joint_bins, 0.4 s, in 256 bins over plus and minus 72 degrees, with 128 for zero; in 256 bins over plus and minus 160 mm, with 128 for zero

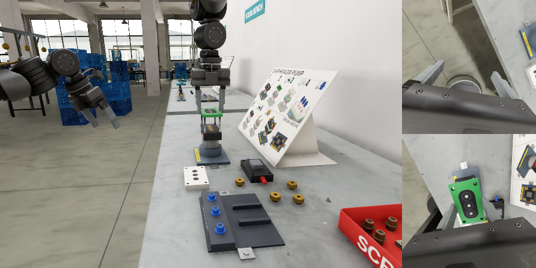R joints 84 9 -111 63 -68 4 106, 599 -132 155, 0 0 -100, 64 -77 0, 57. L joints -6 2 -16 121 0 -90 16, 427 158 111, 40 -11 -91, -3 -99 11, 110. Torso joints 912. Base. Camera -7 -512 298, 79 54 -29, 56 -83 -2

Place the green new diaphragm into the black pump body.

127 128 128 127 128 128 128 108 128 128 128 128 128 128 128 255 128 128 128 128
